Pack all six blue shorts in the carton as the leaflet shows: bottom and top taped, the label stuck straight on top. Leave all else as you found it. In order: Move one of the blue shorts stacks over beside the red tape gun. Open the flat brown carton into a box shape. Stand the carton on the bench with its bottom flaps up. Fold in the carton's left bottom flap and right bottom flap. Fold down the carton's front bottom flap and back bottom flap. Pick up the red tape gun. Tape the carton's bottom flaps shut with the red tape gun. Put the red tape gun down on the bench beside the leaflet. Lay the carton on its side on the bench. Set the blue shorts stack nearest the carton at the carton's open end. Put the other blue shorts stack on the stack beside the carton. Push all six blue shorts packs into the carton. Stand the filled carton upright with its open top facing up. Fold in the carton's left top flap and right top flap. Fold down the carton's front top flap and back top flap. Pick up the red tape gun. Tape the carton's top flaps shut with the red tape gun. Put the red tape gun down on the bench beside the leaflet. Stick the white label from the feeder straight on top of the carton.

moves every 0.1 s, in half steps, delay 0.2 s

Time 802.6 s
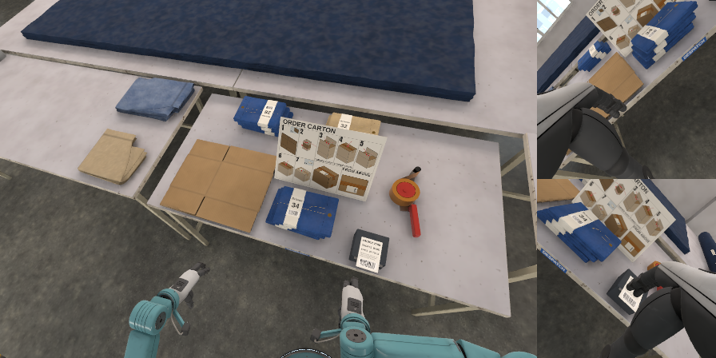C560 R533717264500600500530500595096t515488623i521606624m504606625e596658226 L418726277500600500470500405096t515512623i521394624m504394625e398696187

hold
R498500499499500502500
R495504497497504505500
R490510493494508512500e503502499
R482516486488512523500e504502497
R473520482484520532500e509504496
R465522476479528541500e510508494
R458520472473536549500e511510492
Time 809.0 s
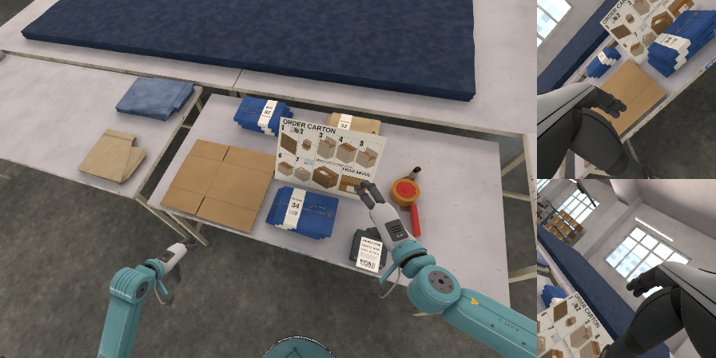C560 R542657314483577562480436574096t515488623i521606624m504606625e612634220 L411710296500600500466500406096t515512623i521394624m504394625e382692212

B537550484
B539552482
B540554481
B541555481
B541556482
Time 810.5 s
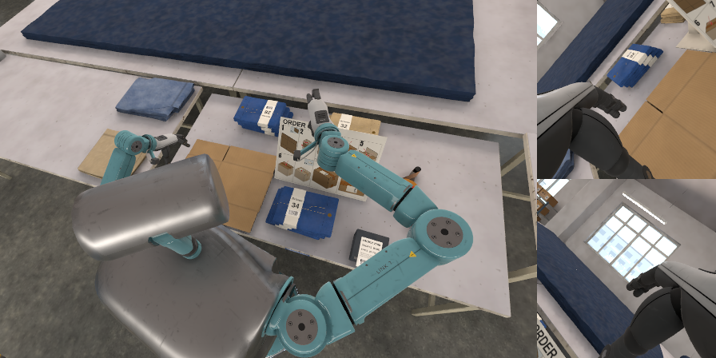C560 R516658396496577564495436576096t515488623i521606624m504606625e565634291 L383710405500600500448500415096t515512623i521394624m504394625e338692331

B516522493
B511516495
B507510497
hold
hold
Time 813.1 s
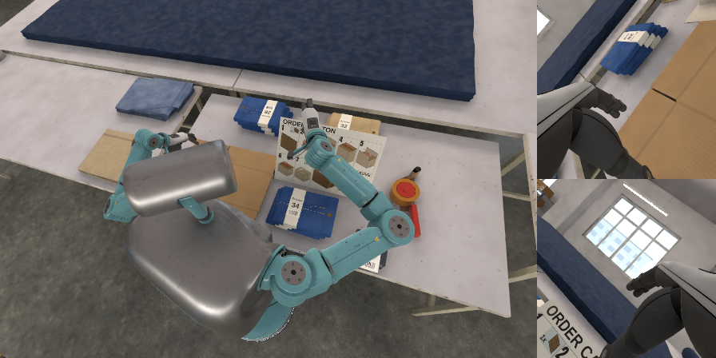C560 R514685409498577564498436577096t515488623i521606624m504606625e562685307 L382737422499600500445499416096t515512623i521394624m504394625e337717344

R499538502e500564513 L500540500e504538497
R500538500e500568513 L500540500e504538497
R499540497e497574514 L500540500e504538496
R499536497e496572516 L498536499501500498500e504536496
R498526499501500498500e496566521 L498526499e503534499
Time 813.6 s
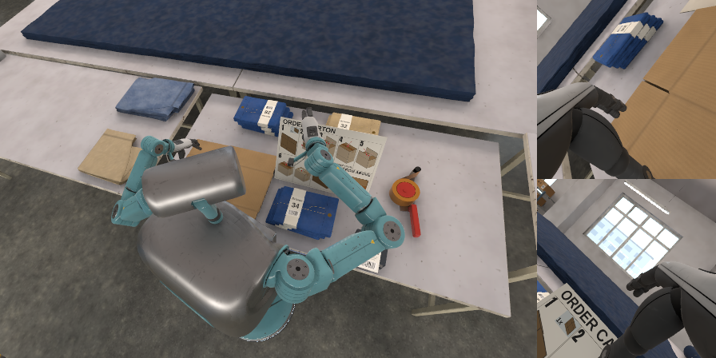C560 R514694409497577564498436577096t515488623i521606624m504606625e562699309 L382747422499600499445499416096t515512623i521394624m504394625e338725344

R498512499e491550518 L500514500e501522503
Re491526509 L500504500
R499496497
hold
hold
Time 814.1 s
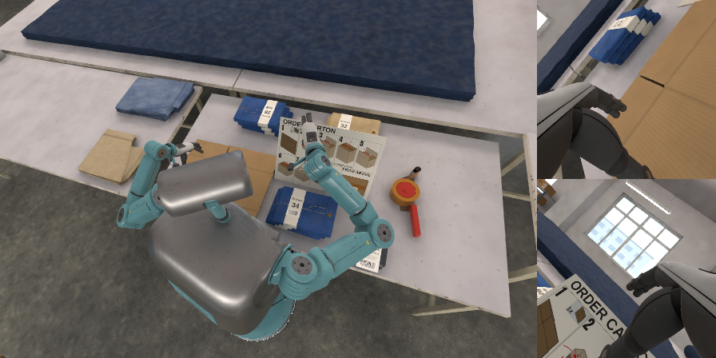C560 R513700409498577564497436577096t515488623i521606624m504606625e561713314 L381752422500600500445500416096t515512623i521394624m504394625e338732343

hold
R500502500 L499494515
L500484536504502497500
L516476566507506495500
L535472590508508493500
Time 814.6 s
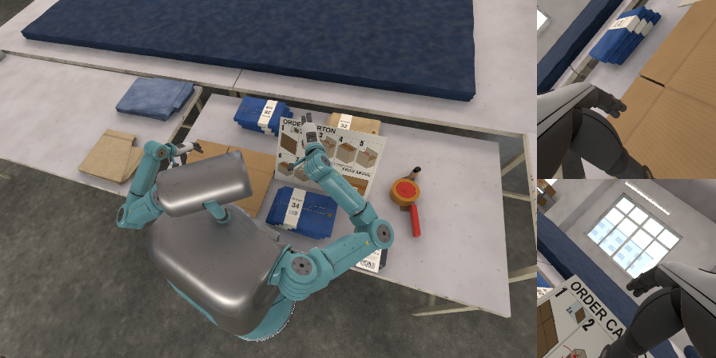C560 R513699409498577564497436577096t515488623i521606624m504606625e561713313 L381751424500600500445500416096t515512623i521394624m504394625e338731347

L558470603509510491500
L573470604512510490500
L583474601513510491500
L591478595514510489500
L588482587513508488500
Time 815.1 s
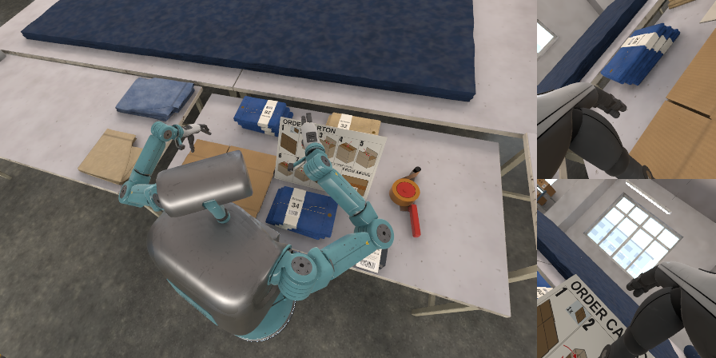C560 R513700409498577564497436577096t515488623i521606624m504606625e561713313 L393744446507600507439510421096t515512623i521394624m504394625e338725368

L582486577512508490500
L580488572511508492500e548488569
L584490569510508489500e570520565
L594490568510508489500e588536560
L604492569512510490500
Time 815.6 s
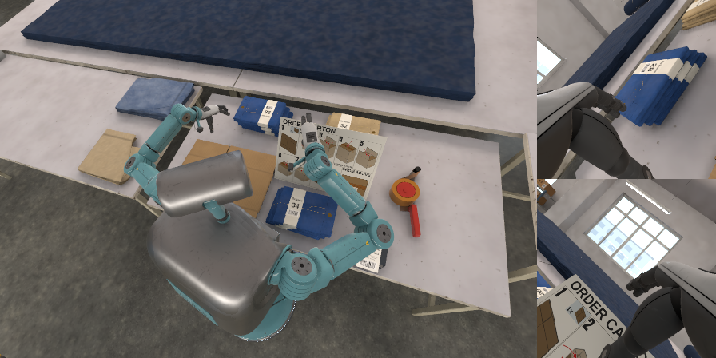C560 R513700409498577564497436577096t515488623i521606624m504606625e561713314 L417739470516597516434523428096t515512623i521394624m504394625e350716394

L617494566512510490500
L621500557512510490500
L613504542511508492500
L588508522507506495500
L557508507
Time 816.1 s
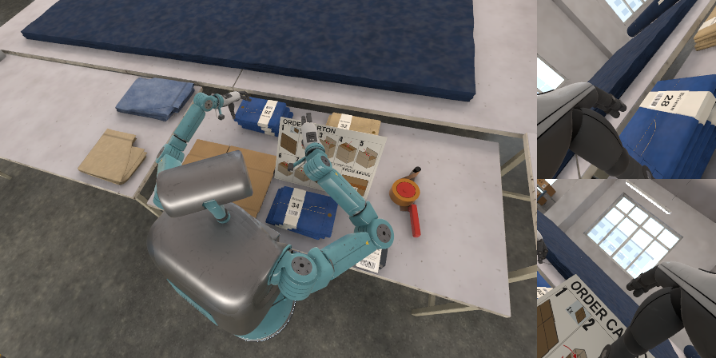C560 R513700409498577564497436577096t515488623i521606624m504606625e561713313 L442738486525594522431533435096t515512623i521394624m504394625e373722406

L530506499503502499500
L510502498
hold
hold
Lt501500500i500499500
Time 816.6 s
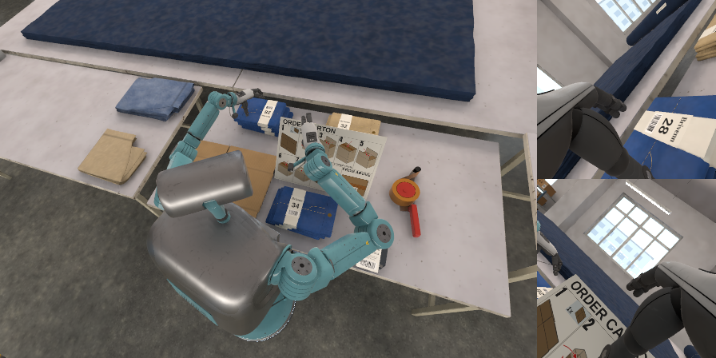C560 R513700409498577564497436577096t515488623i521606624m504606625e561713313 L455739489528593524430537439096t515512623i521394624m504394625e384723409

Lt520488503i501493497m500496500
Lt550458495i502483492m500486497
Lt558429477i504469479m500466488
Lt534412458i504470478m500466485
Lt494421455m500472482
Li502491491m500485487
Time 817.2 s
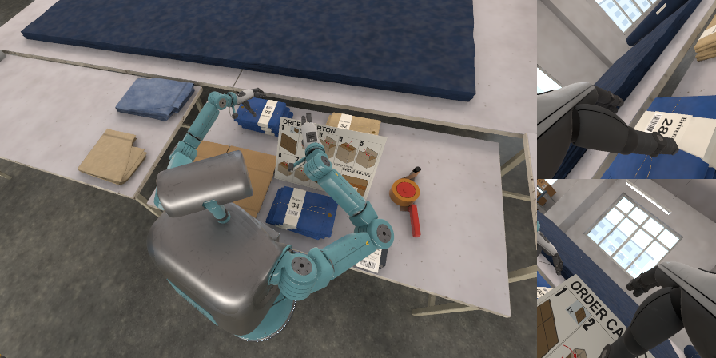C560 R513700409498577564497436577096t515488623i521606624m504606625e561713313 L455739489528593525430537439083t563476619i523379617m504377622e384723408

Li501496495m500491491
Lt490493497i501497496
L500504500t495498500i500499499
L500516500t497499500
L500536500i500499498
